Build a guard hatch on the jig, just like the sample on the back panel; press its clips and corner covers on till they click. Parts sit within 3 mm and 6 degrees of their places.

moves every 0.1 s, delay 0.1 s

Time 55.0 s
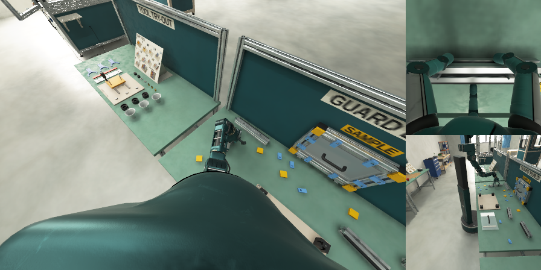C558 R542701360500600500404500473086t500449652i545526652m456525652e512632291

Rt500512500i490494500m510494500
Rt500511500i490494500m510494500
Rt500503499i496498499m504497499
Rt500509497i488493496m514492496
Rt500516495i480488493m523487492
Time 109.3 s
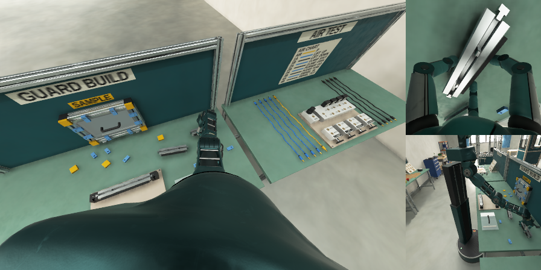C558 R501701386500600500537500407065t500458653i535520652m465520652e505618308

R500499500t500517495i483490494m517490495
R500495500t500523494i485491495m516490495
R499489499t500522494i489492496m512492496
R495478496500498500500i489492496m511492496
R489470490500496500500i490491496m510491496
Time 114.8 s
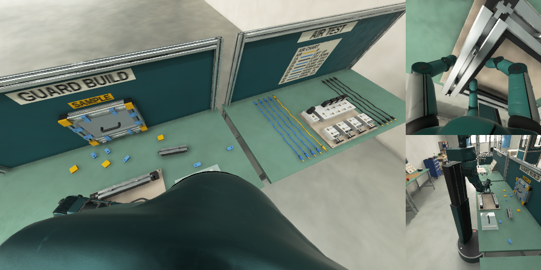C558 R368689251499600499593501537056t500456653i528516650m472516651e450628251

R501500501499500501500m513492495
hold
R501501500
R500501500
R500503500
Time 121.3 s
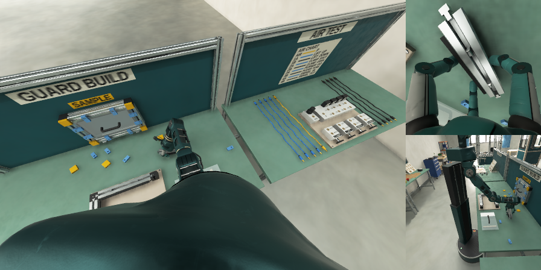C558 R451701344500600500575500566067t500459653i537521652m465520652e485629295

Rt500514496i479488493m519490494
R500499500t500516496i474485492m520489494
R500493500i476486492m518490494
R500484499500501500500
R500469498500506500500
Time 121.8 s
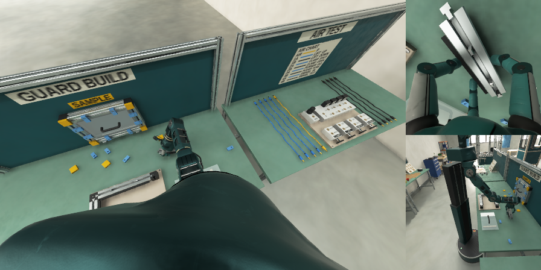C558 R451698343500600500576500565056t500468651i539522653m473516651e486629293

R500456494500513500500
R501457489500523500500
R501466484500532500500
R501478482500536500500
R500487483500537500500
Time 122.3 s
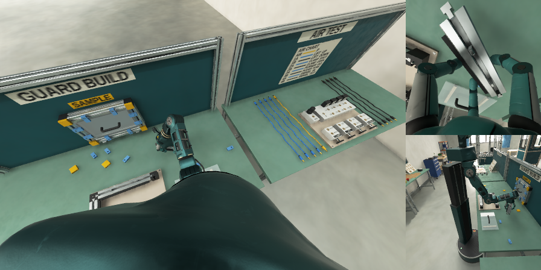C558 R451679338500600500597500525055t500468651i539523653m473515651e489637281

R500495483500537500500
R500498483500537500500
R501499483500537500500
R501499483501537500500
R501500484501535500500
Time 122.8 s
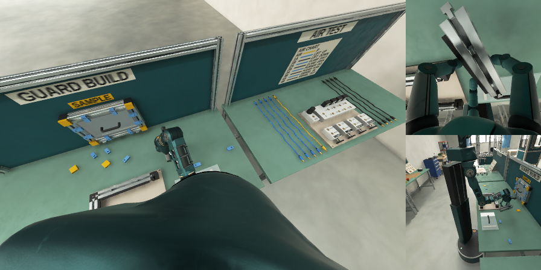C558 R451678329500600500593500464055t500468651i539523653m473515651e493643268

R500501486500531500500
R500502491500521500500
R500504495500511500500
hold
R500500499500501499500
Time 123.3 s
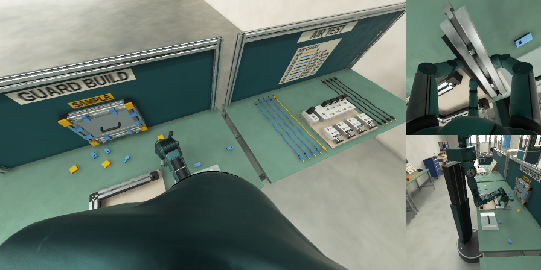C558 R451680324499600500571501430055t500468651i539523653m473515651e495645258

hold
R500499500
B499500500
B492500503
B478500509
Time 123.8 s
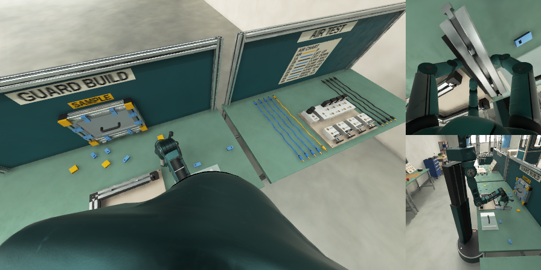C558 R451680324500600500571500430055t500468651i539523653m473515651e495645257

B463499520
B451498531
B444497534
B442497533
R500499499 B446497529
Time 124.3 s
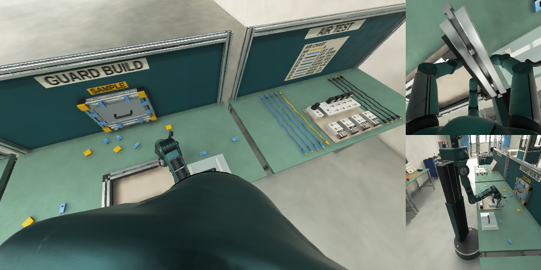C558 R452680325500600500571500430055t500468651i539523653m473515651e496645259

B454497524
B466497518
B480498510
R501500503
R501500504
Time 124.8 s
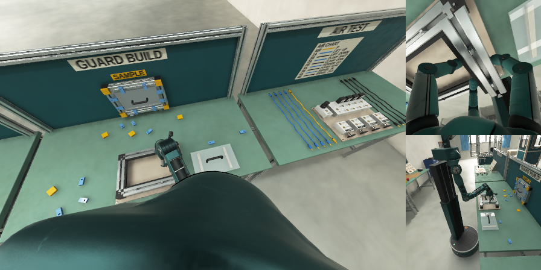C558 R451680325500600501571500430055t500468651i539523653m473515651e495645259

hold
hold
hold
hold
hold
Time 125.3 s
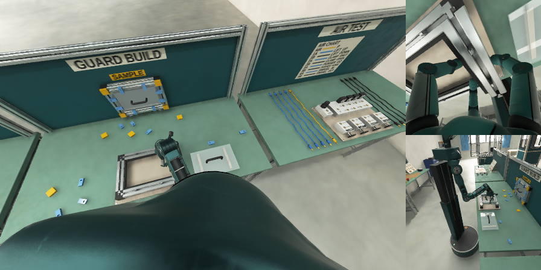C558 R451680324500600500571500430055t500468651i539523653m473515651e495645258

hold
hold
R502511501 B500500500
R502521500
R502517499
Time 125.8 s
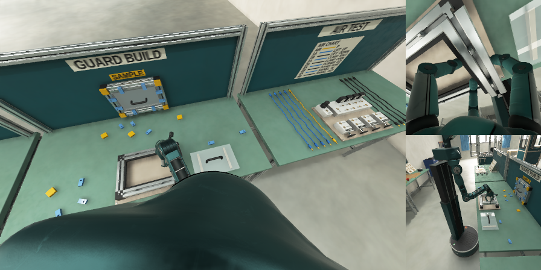C558 R452685324500600500571500430055t500468651i539523653m473515651e496645257

hold
hold
hold
R499500500498501498500
R498500499497501496500
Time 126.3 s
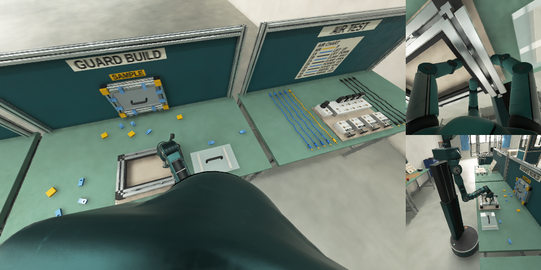C558 R452686324501600499571498429055t500468651i539523653m473515651e495645257

R498502499
R499504500499500499500
R500503502
R500500503
R500501501503500501500
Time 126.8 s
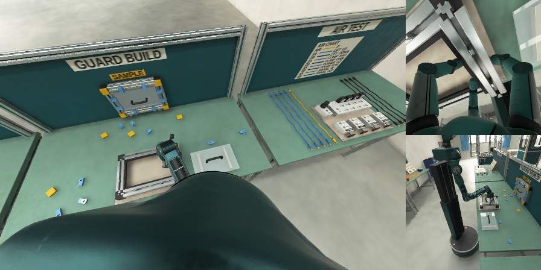C558 R451688325504600497570495429055t500468651i539523653m473515651e494645259

R500503499505500501500
R500503499
R500502499
hold
hold
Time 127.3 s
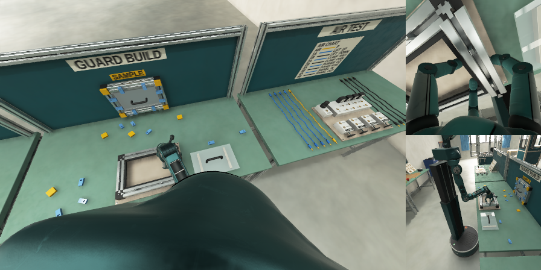C558 R451690324503600501570499429055t500469651i539523653m474515650e496645256

hold
R501501500
R500503500
R500504500
R500504500
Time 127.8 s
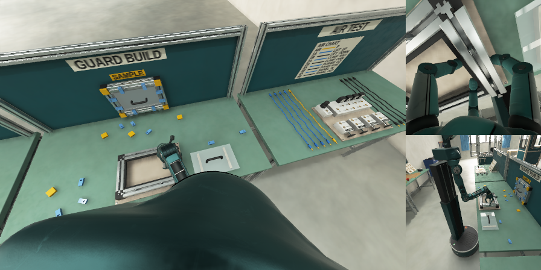C558 R451691324503600501570499429055t500469651i539523653m474515650e496645256

R500504500
R500504500
hold
R500500500
hold
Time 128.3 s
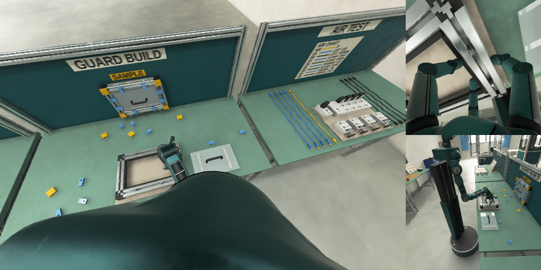C558 R451693324503600501570499429055t500469651i539523653m474515650e496645255

hold
R500504500
R500509500
R500510500
R500508500
R500506500
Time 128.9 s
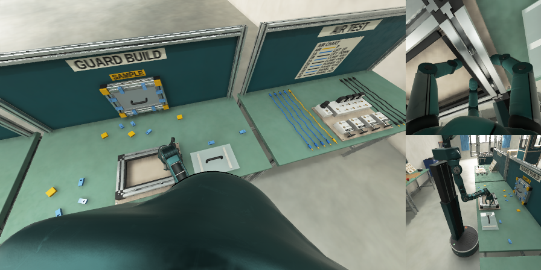C558 R451697324503600501570499429055t500469651i539523653m474515650e496646255

R500504500
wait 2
Rt500506498i476486493m510494496
Rt500496500i487492497m499500500
R500499500t500485502i500500499m487507502
R500496500t500482502i504502500m483510502
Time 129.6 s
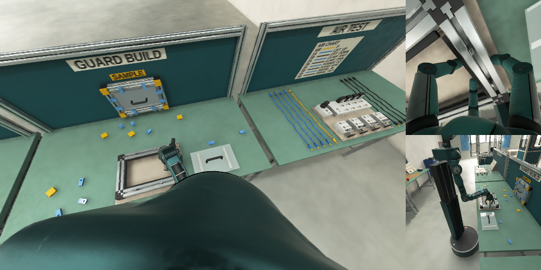C558 R451698325503600501570499429058t500466651i540523653m472516651e496646255

R500484500499500502500t500484501i505503499m483510501
R500474500499500503500t500493500m491505500
R501481500t500499500i502501500m498501500
R501493500
R500499500
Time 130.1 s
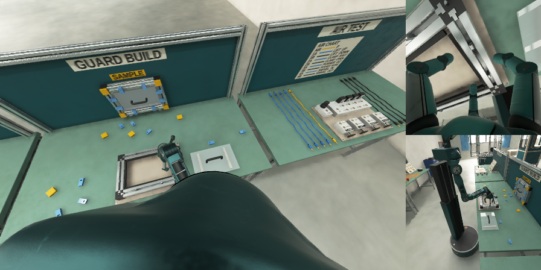C558 R452690324500600500570500429086t500449652i544526652m456526652e496645256

hold
hold
Ri499500500
R502497500t500506500i495497500m505497500
R507492501500498500500t500511500i490494500m510494500
R518490502500496500500t500512500i490494500m510494500
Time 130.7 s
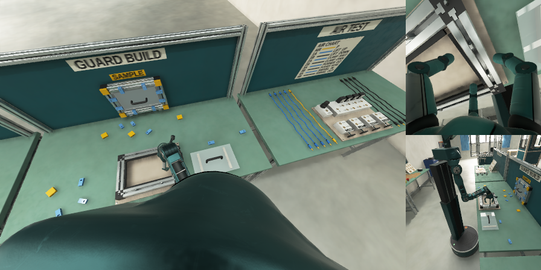C558 R452689325500600500571500429079t500453652i542524652m459524653e496645256

R533491504500492500500t500512500i490494500m510494500
R547493505500489500500t500512500i490494500m511494500
R556494506500487500500t500502500i498499500m502499500
R561496507499486500500t500507498i491495497m509495497
R563499508499486500500t500503500i496498500m504498500
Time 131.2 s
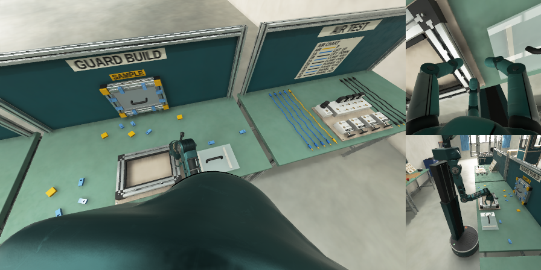C558 R474685327499600500582501443050t500468652i529517652m471517653e501646255

R563501508500485499500
R562502507500485499500t500502500i498499500m502499500
R558503507500486499500t500509497i489493496m512493496
R553504507499488499500t500499500i499500500m499500500
R542504505499491499500t500497501
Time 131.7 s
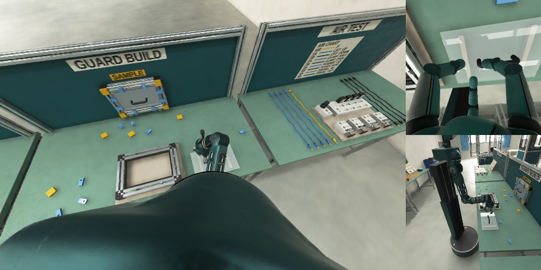C558 R507686331499600501594501466029t500477651i520511650m481511650e508644264

R527505503500494499500
R513505501500496499500
R504502501
R501500501
R500500500
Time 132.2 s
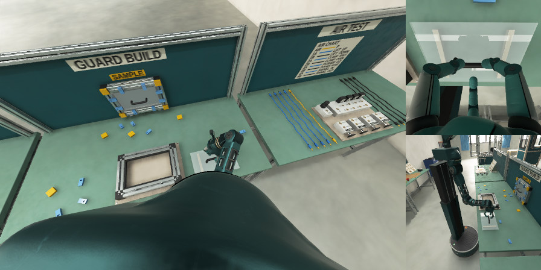C558 R517688332500600500597500475040t500472652i524514652m475514652e511643267

hold
R500505500
R500514499500501500500
R500519499
R500518499
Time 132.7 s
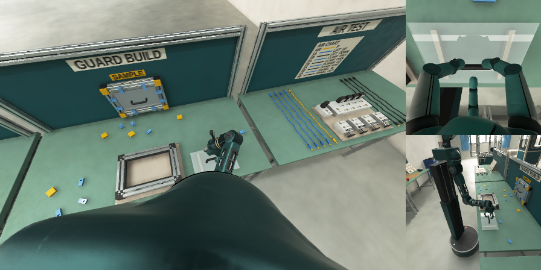C558 R517690332500600500597500474040t500472652i524514652m475514652e511643267

R500512500
hold
R500501500
hold
hold
Rt500505500i496498500m504498500
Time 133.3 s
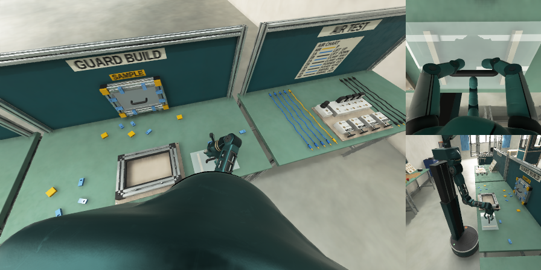C558 R517696332500600500597500474040t500472652i524514652m475514652e510643266

Rt500511500i491495500m509495500
Rt500512500i490494500m510494500
Rt500502500i496498500m504497500
Rt500504498i494496497m507496497
Rt500510495i487493492m514492492
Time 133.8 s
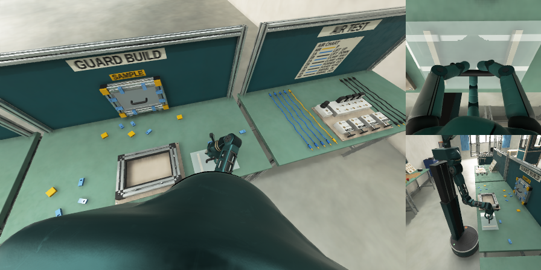C558 R517696332500600500597500474020t500482652i515509652m483510652e510643266

Rt500514493i483490490m518489489
Rt500510495i487492492m517490490
R500497500t500508496m519489489
R500493500i489494494
R498482500t500507497i489495495
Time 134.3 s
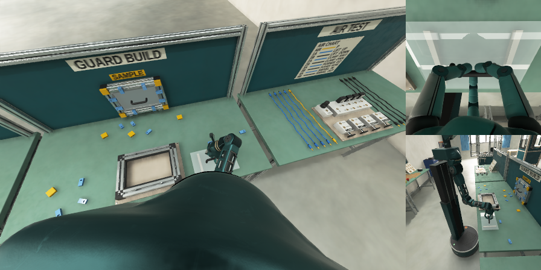C558 R517695332500600500596500474012t500488649i510506649m484510652e510643266

R495467500i489495494
R484456498502500500500t500509495i487494492m522487486
R467455495504500500500t500511494i484493490m525486484
R449466491t500513493i482492489m527485482
R438482490498500500500t500513493i482490488m525486484
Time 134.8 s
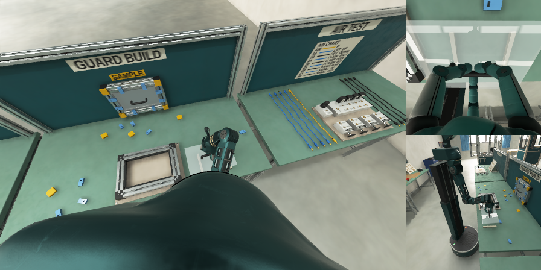C558 R503676330500600504597501474010t500489649i509505649m483510652e506644264

R433493490496500500500
R431498490497500501500i484491489
R431500491
R432500490
R432500490
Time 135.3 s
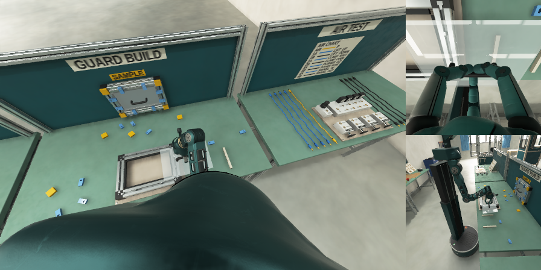C558 R467674324500600500597500474008t500491648i507504648m483510652e498645261

R431500490500500500500
R430501490
R431502491500500501500
R434503492
R439505492
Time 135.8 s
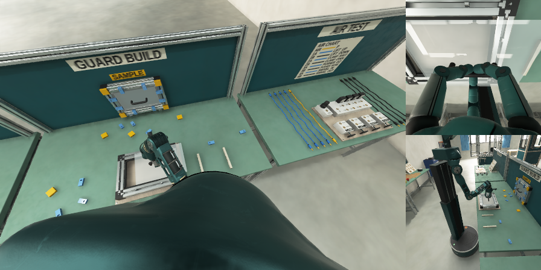C558 R431675319501600499597499474008t500491648i507504648m483510652e486642266

R454508493
R474509496
R491507500
R499503501
hold
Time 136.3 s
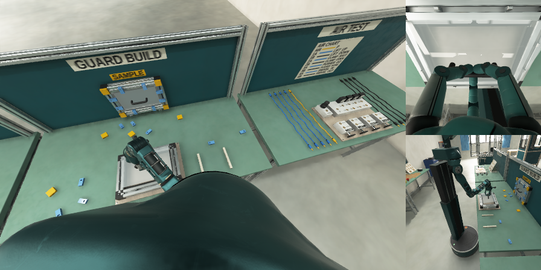C558 R417679317500600500597500474008t500491648i507504648m483510652e479640268

hold
hold
R501509498500500501500
R502517497500500502500
R502515498
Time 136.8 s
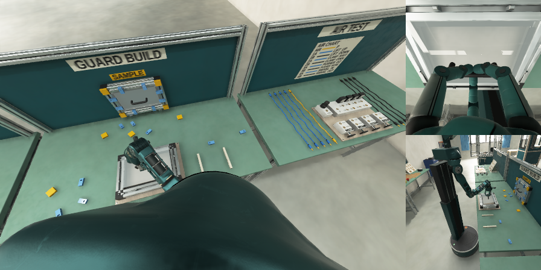C558 R418683316499600500597501474008t500491648i507504648m483510652e481641266

R501507500
R500504500
R499504501
R499504502
R500503502
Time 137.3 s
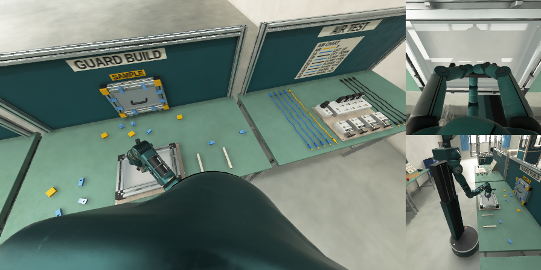C558 R418687317498600500597501474008t500491648i507504648m483510652e481641266

R500503502
R500503501
hold
R500500500
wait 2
Rt500505497i492495495m514492493
Rt500501500i499500500m501500500
Rt500499500i501500500m499500500
R500499500t500498500i501501500m499500500
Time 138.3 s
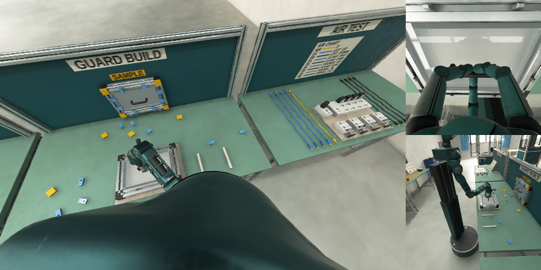C558 R417688317498600500597502474012t500490649i508505649m480511653e481641266

Rt500498500i502501500m500500499
R501498499t500497500i502501500m499501499
R501495499t500487502i511507502m494503500
R501491501500499499500t500484503i515509503m494504500
R504483504501495498500t500489503m497502500
R510478509503490497500i506503502m501500500
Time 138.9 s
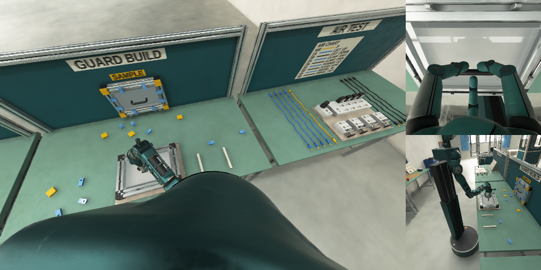C558 R418685318499600500597501475035t500475651i520512651m475514653e480640267

R521479519506477493500
R531484529509465489500t500499500
R536492535510458488500
R539500537510457488500
R542507538510457488500
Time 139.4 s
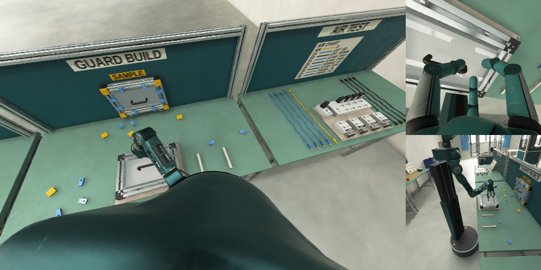C558 R432677331510598518595485529038t500473652i524514652m476514653e481637276

R544512538511457487500
R543514538513458488500
R541514537513459489500
R540515534511459489500
R539515530509459488500
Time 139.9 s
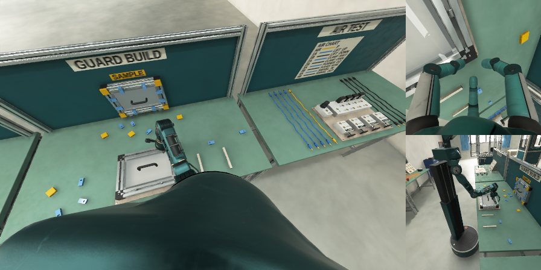C558 R455683352505589546543457579038t500473652i524514652m476514653e487637281

R538516524506458487500
R539518518502457486500
R541518511497457485500
R542516507494457485500
R543512505492457485500
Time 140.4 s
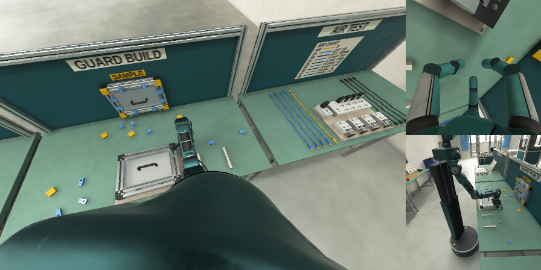C558 R476693362488588546465453581038t500473652i524514652m476514653e493635287

R545508504491457484500
R544504504491456485500
R543501505491456486500
R541501505491456486500
R539501505492457486500
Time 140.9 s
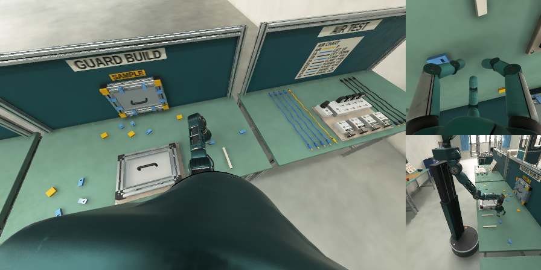C558 R497696363485597520411478539038t500473652i524514652m476514653e497631293

R534502504493462488500
R529502504494469490500
R519502504496479492500
R510503502498488495500
R504502501499494498500
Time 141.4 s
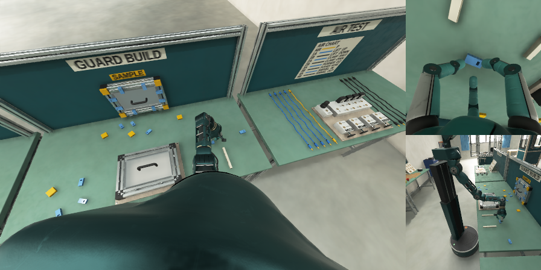C558 R515698365499600500402499479038t500473652i524514652m476514653e501630296

R501501500
hold
hold
hold
R500509500
R500517499
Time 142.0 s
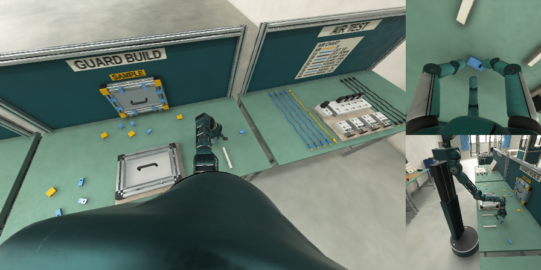C558 R516698365500600500403500476038t500473652i524514652m476514653e501630296

R500518499
R500514500
R500507501
hold
R500500500
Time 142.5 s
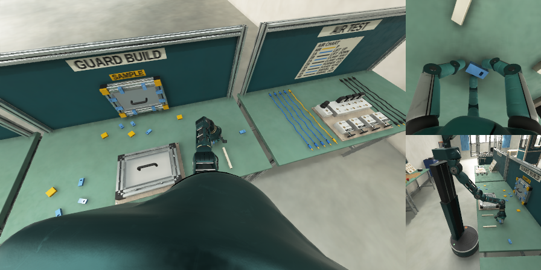C558 R516705365500600500403500476038t500473652i524514652m476514653e501628298

hold
Rt500502500i498499500m503498500
Rt500508500i493496500m508496500
Rt500505500i497498499m503498499
Rt500504499i494496498m506497498
Rt500508497i489494495m511494495
Rt500510496i486492494m514492494
